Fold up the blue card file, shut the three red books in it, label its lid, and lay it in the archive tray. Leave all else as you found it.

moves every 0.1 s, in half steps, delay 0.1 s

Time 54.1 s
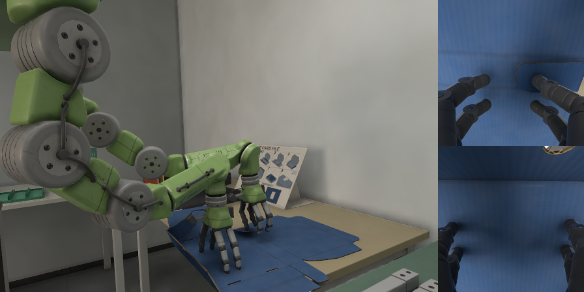C504 R497593452500600500450500587126t518427647i518574647m482574647r482426647e452536390 L529588491510599502453503588052t518534647i518466646m482466647r482534646e448526471

R497510497 L489458517t500500499
R497510497500500500500t500502500 L481436534
L474438547499500499500
R499500499 L467448560494498497500
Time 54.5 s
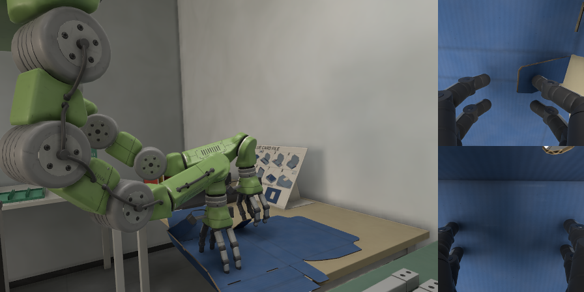C504 R497593452500600500451500587126t518427647i518574647m482574647r482426647e452536390 L525576498512599501453505588052t518534646i518466646m482466647r482534646e446527474

R501480501m500498501 L460460575491496497500
R511472508 L459484585499496499500
R526478519500502500500t500499500m500500499r500499500 L461512583514500500500
R534494525500504500500t500498499i500501499m500501499 L488522569523504494500
